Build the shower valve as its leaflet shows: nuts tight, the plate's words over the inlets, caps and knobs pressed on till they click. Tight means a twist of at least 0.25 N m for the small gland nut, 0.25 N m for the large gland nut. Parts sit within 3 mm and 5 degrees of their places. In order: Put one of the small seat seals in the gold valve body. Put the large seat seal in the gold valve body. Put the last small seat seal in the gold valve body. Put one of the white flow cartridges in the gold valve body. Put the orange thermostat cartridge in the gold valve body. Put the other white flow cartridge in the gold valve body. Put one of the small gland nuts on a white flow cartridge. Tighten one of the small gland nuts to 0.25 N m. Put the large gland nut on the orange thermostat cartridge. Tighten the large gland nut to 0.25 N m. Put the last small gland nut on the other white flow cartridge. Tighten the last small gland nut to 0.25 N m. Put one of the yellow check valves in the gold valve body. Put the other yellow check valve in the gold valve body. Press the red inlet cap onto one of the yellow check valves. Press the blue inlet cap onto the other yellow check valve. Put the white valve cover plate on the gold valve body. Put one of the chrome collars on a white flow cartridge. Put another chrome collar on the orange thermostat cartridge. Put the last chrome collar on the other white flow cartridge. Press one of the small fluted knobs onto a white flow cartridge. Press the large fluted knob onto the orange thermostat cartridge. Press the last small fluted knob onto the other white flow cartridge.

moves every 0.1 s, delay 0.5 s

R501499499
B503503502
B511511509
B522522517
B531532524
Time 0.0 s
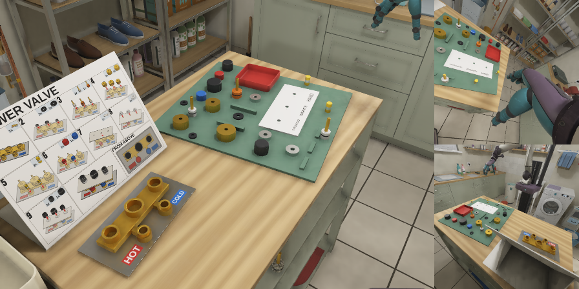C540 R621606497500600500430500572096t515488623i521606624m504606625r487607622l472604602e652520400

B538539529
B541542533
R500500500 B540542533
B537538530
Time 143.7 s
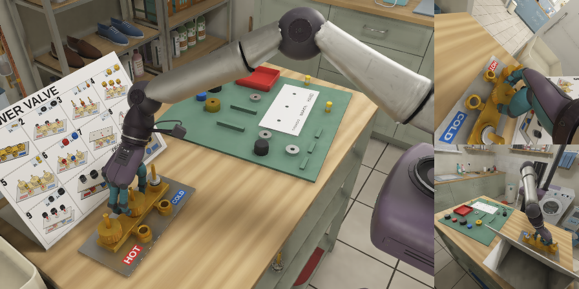C540 R452666397501600500446501416048t516518624i524580625m506580625r490540563l479539557e541576422

R501501503501550501500e488500386
R501500503501550500500r499501498l500501498e491518383
R501500503502550499500
R501500503502554499500e496556391
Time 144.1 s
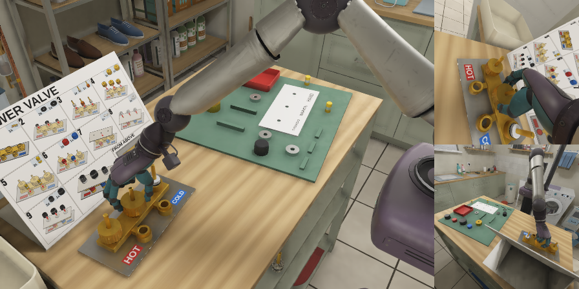C540 R452666396501600499401501487047t515518624i524579625m506580625r490540559l479540553e544555401

R501499503502559499500r500502499l500501499
R501499503502563499500
R501499502503565499500
R501499502502566499500
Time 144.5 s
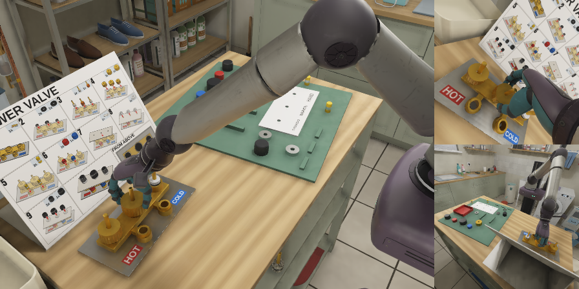C540 R452666396500600498408501539047t517518624i525579625m506580625r490541557l479540552e542554373

R501499502502566499500t499539488i498484497m500485496
R502499503501560498500
R503499503501552498500
R504499503501536498500
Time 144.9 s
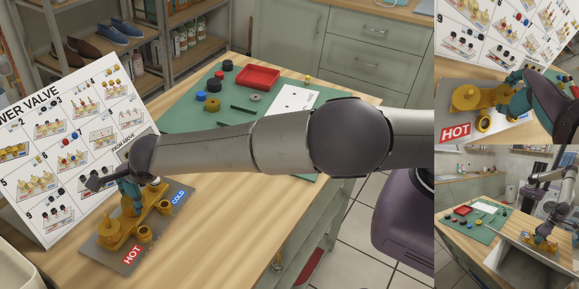C540 R452666396499600498464502593047t517516625i524578625m506578625r490543556l478542551e540580338

R505499502500520498500t506539488
hold
hold
R504499502t507539488
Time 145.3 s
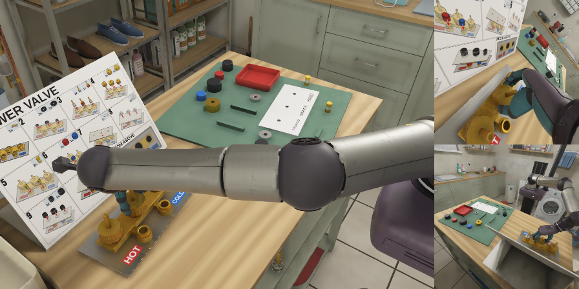C540 R451666397498600499535501594047t512516624i524577625m506579625r490543556l478542551e530597351

hold
hold
R503498502t505535491i498486497m500486496
Rt502517497i499494499m500494498
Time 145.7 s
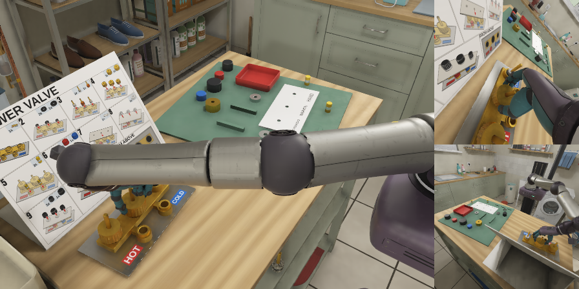C540 R451666397499600500551501586047t513515624i524577625m506578625r490543556l478542551e527601359

Rt500499500i500501500m500501500
R503498502501497499500t500498500i500503500m500503500
R503498501501485499500t500497500i500505500m500505500
R503499500500470499500t501492499i500510500m500510500r500499502l500499501
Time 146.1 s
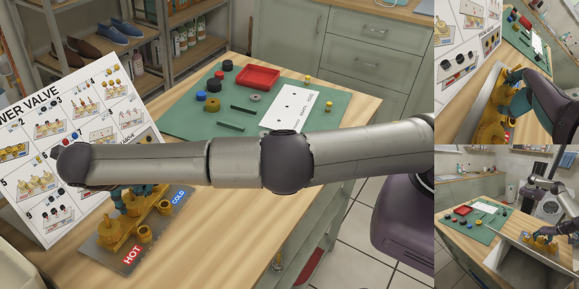C540 R451666397499600499551501586048t514515624i524577625m506578625r490543556l478542551e527601359

R503499498500454500500t502494499i500506500m500505500r500498506l501498505
R503499498500443500500t502496500r500499504l500499504e530463444
R503499498501436500500t501501500r500497504l501499506
R503499499502434500500t501503501r500498504
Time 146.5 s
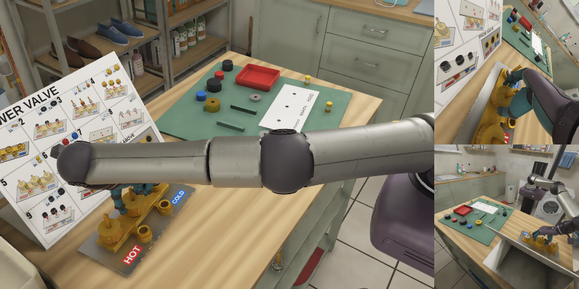C540 R451666398499600500547500588056t513510625i524580625m507581625r490543556l478542551e528600357

R503500500501434500500t500503500l501499504
R503501499501435500500l500500502
R503501499501439500500t500501500r500500502
R502500497501444501500l500500501
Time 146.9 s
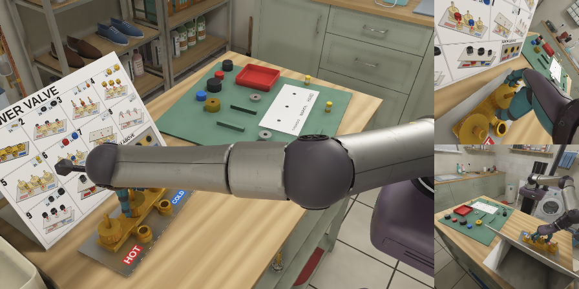C540 R451665397500600498488502599067t515504624i524586625m506586625r490541561l478540555e537587340

R501498497500448501500r500501501e505458608
R500496497500450501500r500501501e508475614
R499495498499450501500e511492614
R498495498499447502500e513510613
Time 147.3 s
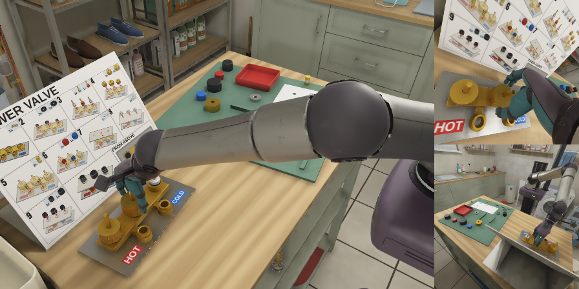C540 R452666398501600499429502570064t515507624i524586625m506586625r490539564l479539559e541570344

R498495499498443502500
R498495500498438502500
R499494502498436502500
R499495503498434501500
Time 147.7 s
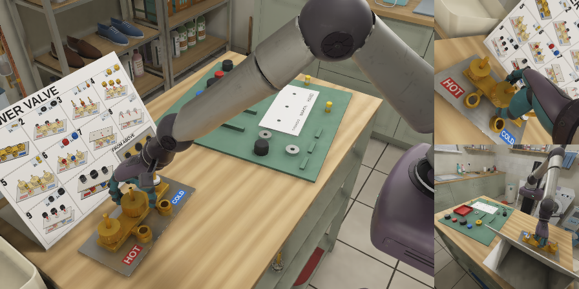C540 R453667397502600501401502516064t515508624i524586625m506586625r490540566l479539560e542554378

R500497503499434501500
R501499503499438500500
R502500503499445500500
R503499502499460500500
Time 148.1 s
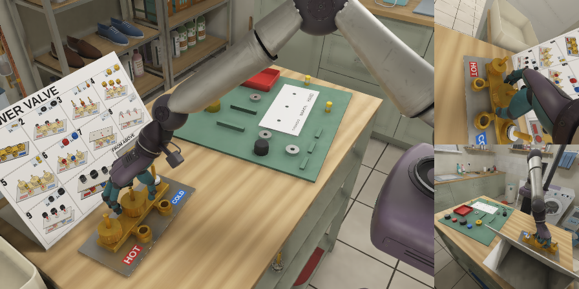C540 R452666396501600501419502442064t515508624i524586625m506586625r490540566l479539560e545564418

R503499502499477500500
hold
hold
hold
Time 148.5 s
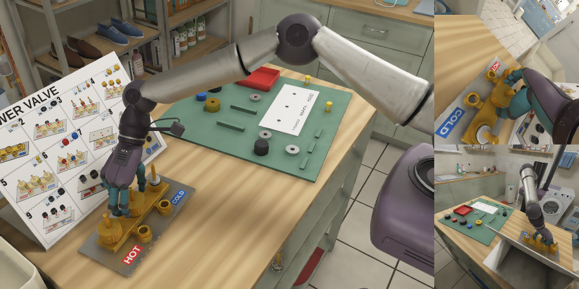C540 R451665397500600501479501402064t515508624i524586625m506586625r490540566l479539560e537585420

hold
Rt500505500i500495500m500495500
R502500500
Rt500505500i500495500m500495500
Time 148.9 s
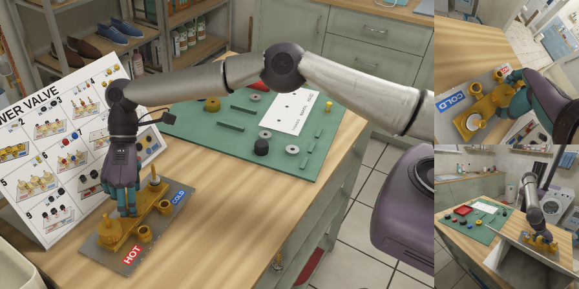C540 R452665397499600500499500400064t515508624i524586625m506586625r490540566l479539560e534591417

Rt500504500i499500500m499500500
Rt500504500i500501500m500501500
Rt500504500
Rt500504500
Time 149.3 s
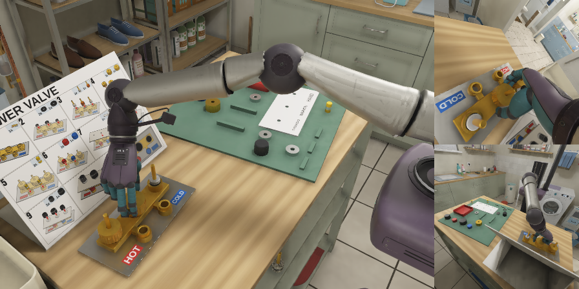C540 R452665397500600500499500400059t515510624i524583625m506584625r490540566l479539560e534592416

R501499500500502500500t500499500
R501499500500514500500t500512499i499493500m500493499r500500499l500500499
R501499500500529500500t501526494i499486498m500486497r500500497l501500497
R502499500500545500500t503537489i498481497m499482496
R502499500500556500500r500500497
R502498500500563500500t504537488i498480496m499482495r500500497l501500497e526440499
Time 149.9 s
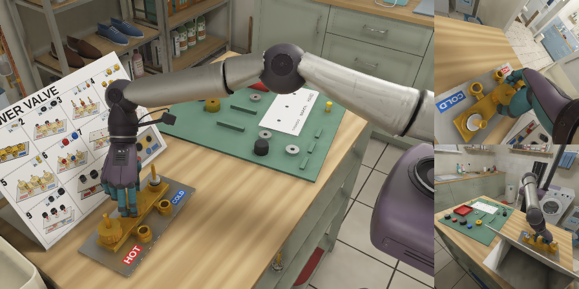C540 R452666397500600500499500400053t515516624i524583625m506583625r490540566l479539560e534592416

R502499500500565501500
R502499500500565501500r500500497
R502500500501563501500t505537488i498480497m500483496r500500497l500500498
R501500501501559500500
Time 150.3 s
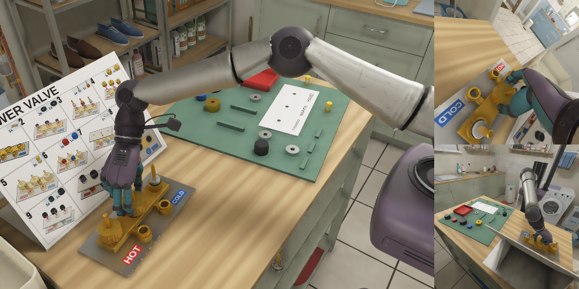C540 R452666397500600500471501404048t514518624i524581625m506581625r490540564l479539557e539583422

R501500501501554500500
R501500502501550500500r500501498l500501498e487497385
R500500502501549500500e490515383
R500500502502550500500e493532386
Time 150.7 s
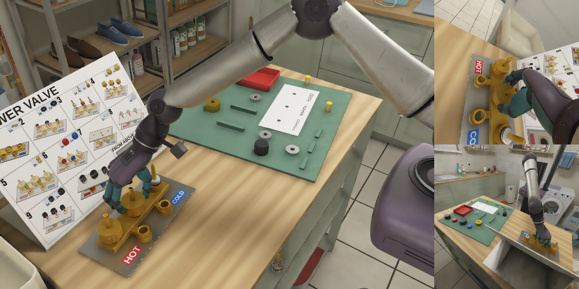C540 R452666397501600499409501459047t514518624i525580625m506580625r490540560l479539555e546559411

R500499502502554499500i496479496r499501499l500501499
R500499502503559499500
R499498502503563499500
R499498502503565499500i497481497r500502499l500501500
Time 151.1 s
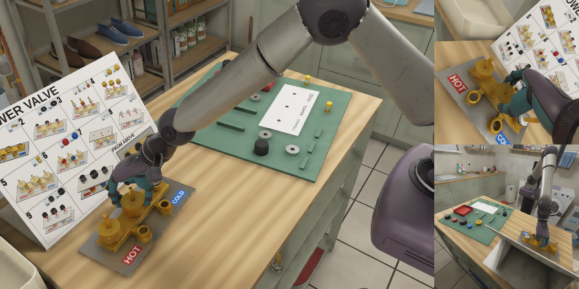C540 R452666397501600498403501523047t515519624i525581625m506580625r491540558l479540552e542554375

R500498502502565499500i498482497m500487496
R501498502502565499500
R501498502501561499500
R501499503501554499500
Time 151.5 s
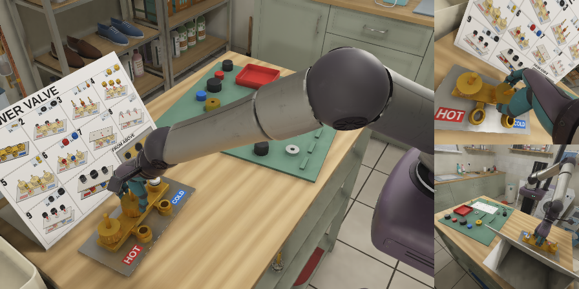C540 R452666397500600498430502572047t518517625i524579625m506578625r490541556l478541551e541566348

R502498503501538498500
R503498503501521498500
Rt510539488i498484497m501486496
hold
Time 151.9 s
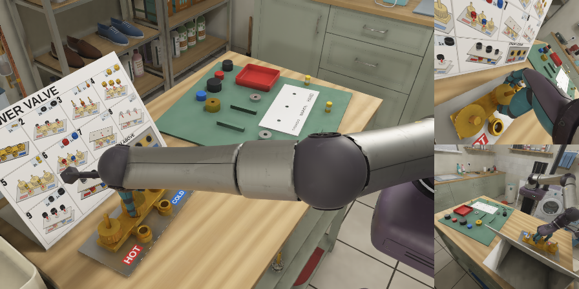C540 R452666396499600499510501599047t514516625i524578625m505577625r490543556l478542551e533593345

hold
R503498503t509537489
Rt504519497i499492499m500493499
R503497503t499500500i500501500m500501500
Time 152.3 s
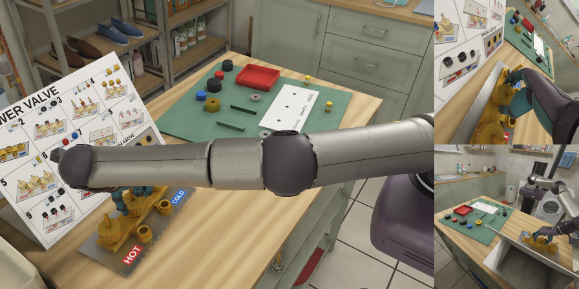C540 R451666396499600500550501587047t511516624i524578625m505578625r490543556l478542551e527600358

Rt499498500i500503500m500503500
R502497502500497499500t500497500i500505500m500505500
R502498500500485499500t502492499i500510500m500510500r500498502l500499502
R502499499500470500500t504494499i500505500m500505500r500499504l501498503
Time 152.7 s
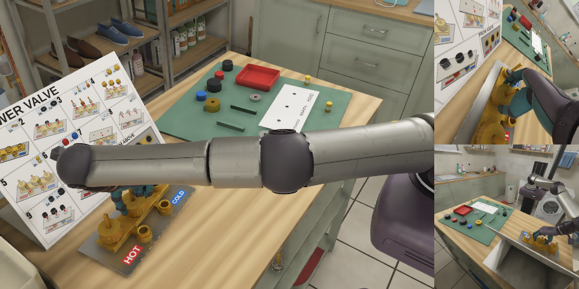C540 R452666396499600499551501586047t513516624i524578625m506578625r490543556l478542551e527601360

R503499498500454500500t504496499r500497505l501498506
R503499498501443500500t502501500r500499506l500500504e529462445
R503499499501436500500l500500503
R503499499501434500500t500503501r500500504l500500502
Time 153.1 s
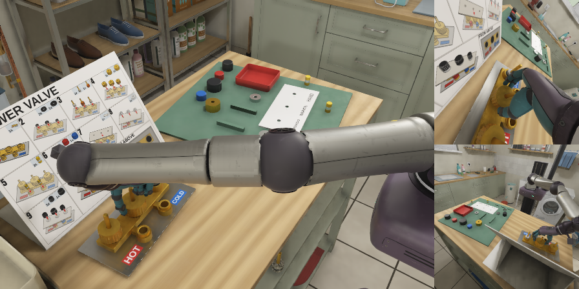C540 R452666398500600500550500587058t511509625i524581625m506582625r490543556l478542551e528599358

R503500499501434500500
R503501499501435500500r500500502
R503501499501439501500l500500501
R502499498500444501500r500500501
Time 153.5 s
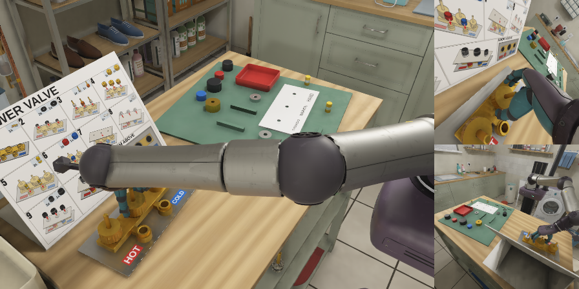C540 R451666397500600499498501600066t515505624i524586625m506586625r490540562l478540556e537586340

R500497497500448501500e505460606
R499496497500450501500l501499501e508477611
R499495498500450502500e511494612
R499495499499448502500e513511613
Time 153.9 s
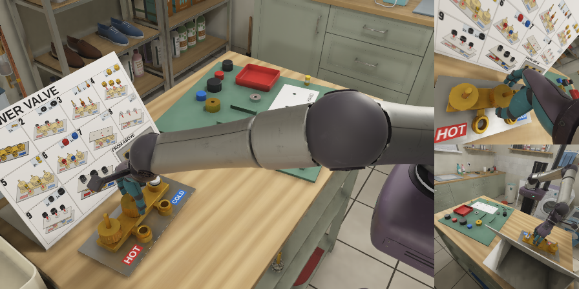C540 R452666398501600499429502570063t515508625i524586625m506586625r490540565l478540558e541564352

R499495499498444502500
R498495501498441501500
R498494502498438501500
R499495503498435501500
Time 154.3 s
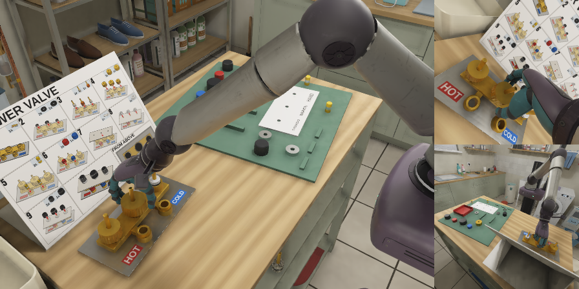C540 R453667397502600501401502516063t515508625i524586625m506586625r490540566l479539559e543553388

R501497503498434501500
R502499504498437501500
R502499503498445500500
R502500502499458500500
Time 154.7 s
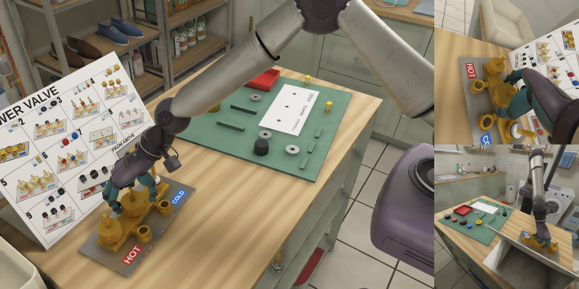C540 R452667396502600501408502460063t515508625i524586625m506586625r490540566l479539560e545560413

R503500501499475499500
hold
R503499502
hold
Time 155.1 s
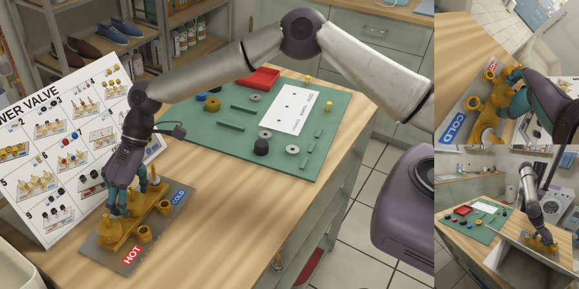C540 R452666397500600501462501407063t515508625i524585625m506586625r490540566l479539560e541580424

hold
Rt500504500i499494500m501495500
R502500500501500501500
Rt500504500m500495500
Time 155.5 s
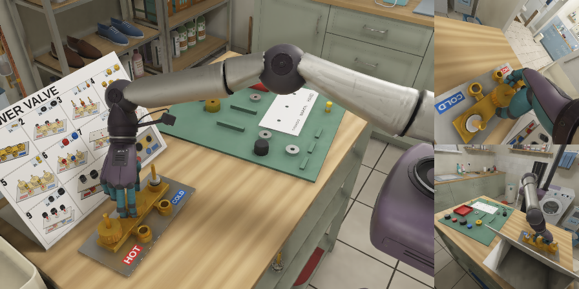C540 R452666397500600500499500400063t515508625i524585625m506586625r490540566l479539560e534593417

Rt500504500i500501500m500501500
R501500501500500500500t500504500i500501500
Rt500504500
Rt500504500
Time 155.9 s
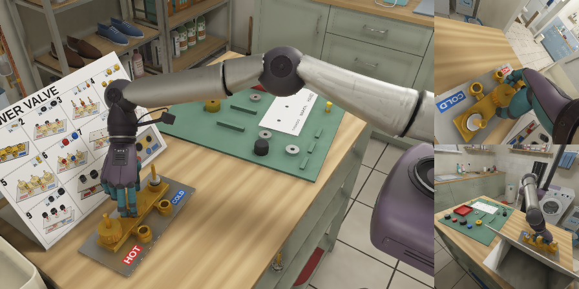C540 R452666397501600500499500400062t515508625i524584625m506585625r490540566l479539560e534593416

R502499500500502500500t500504500
R502499500500514500500t500504500
R502499500500529500500t500506499i500496500m500497500
R502498500500546500500t502520496i499489499m500490498r500500498l500500498
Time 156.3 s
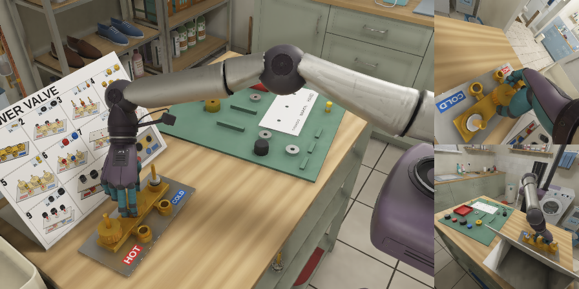C540 R452666397500600500499500400055t515513625i524582625m506583625r490540566l479539560e534593417

R502498499500557501500t504533491i499482498m499483497r500500497
R502498499500563501500t505535489i498481497m499483496l501500497e527438500
R502498499500565501500t505537488i498479497m499483496r500500497
R502499499500564501500r500500497l501501497
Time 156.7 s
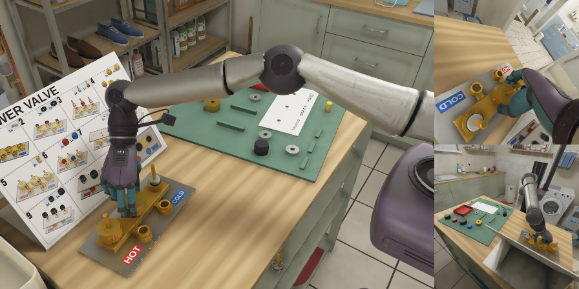C540 R452666397500600500495500400052t515516625i524583625m506584625r490540566l479539560e534592418

R502500499500562501500r500500497
R502500500500558501500i498480496r500500497l500500498
R501500501501554501500r500500497l500500498
R501500501501551500500e486494383
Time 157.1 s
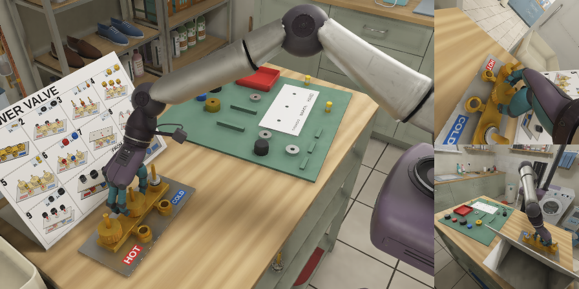C540 R452666397501600501439501421048t515518624i524580625m506580625r490540564l479539557e544574424

R500499501501550500500e489512381
R500499502501551500500t503537488r499501498l500501498e493529386
R500499502502554500500
R500498502502559500500
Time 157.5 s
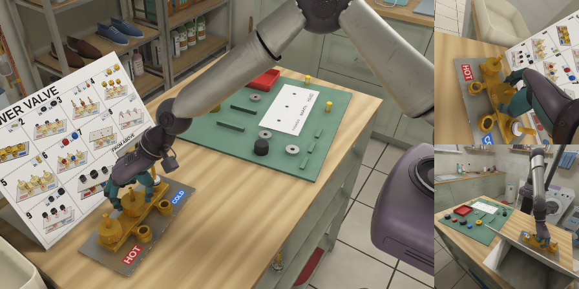C540 R452667397501600499400501491047t515518624i524581625m505580625r491540560l479540554e543554395

R499498502503563500500r500502499l500501499
R499498502503565500500
R500498502503566500500
R500498502502566500500t502539487i498483497m501487497r500502499
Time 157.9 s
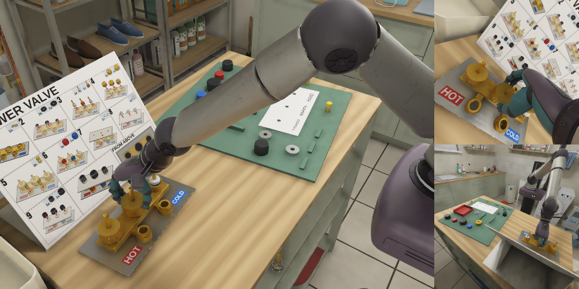C540 R452667397501600498410502543047t517518625i524580625m506579625r490540558l479540553e541556366

R501498503502562500500
R501498503501555499500
R502498504501540499500t507539488m500486496
R503498504501523499500
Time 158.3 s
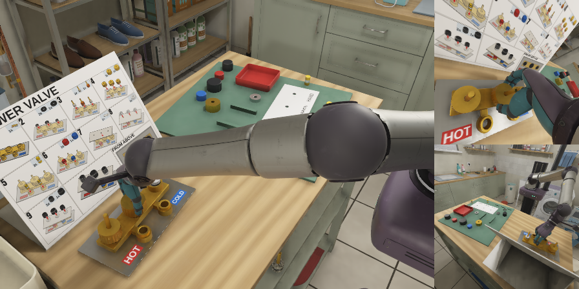C540 R452667396500600498469502595047t515516625i524578625m505577625r490542556l478541551e538584339

Rt510539488
hold
R503498503
hold
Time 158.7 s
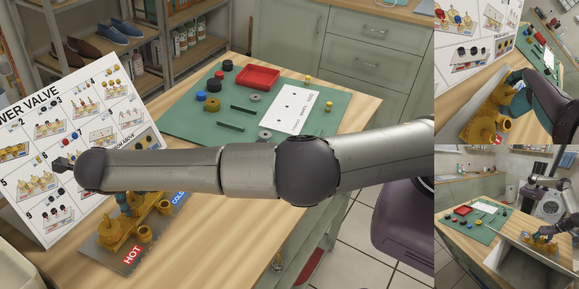C540 R451667396499600499539501592047t511516624i523578625m506578625r490543556l478542551e528599356

Rt504521496i499492499m500493498
R503497504t499500500i500499500m500500501
Rt500498500i500502500m500502500
R502497503t500497500i500505500m500505500
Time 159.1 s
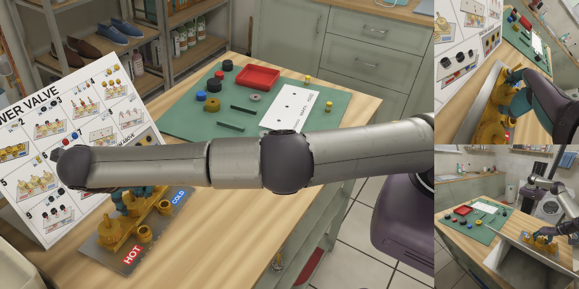C540 R452667396500600500551500586047t512516624i523578625m506578625r490543556l478542551e527601359

R502498501500493500500t502492499i500511500m500510500r500499502l500499501
R502498500500480500500t503494499i500506500m500506500r500496504l500498505
R502498499500464500500t504496500r500499505l500499504
R502498498500451500500t502501500r500499503l501498504
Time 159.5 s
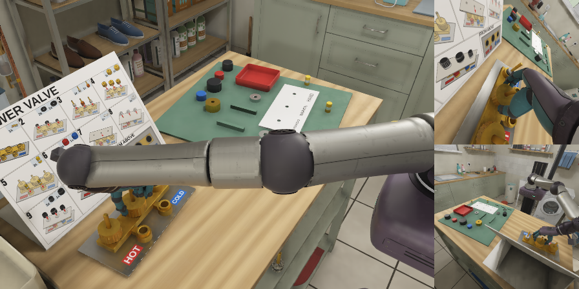C540 R452666397500600500551500586051t512512625i523578625m506578625r490543556l478542551e527600359

R503498499500442500500t501503501r500501504l501499504
R503499499501439500500r500500504l501499504
R503499500501437500500l500501503
R502500499501437500500t500501500r500500502l500500501
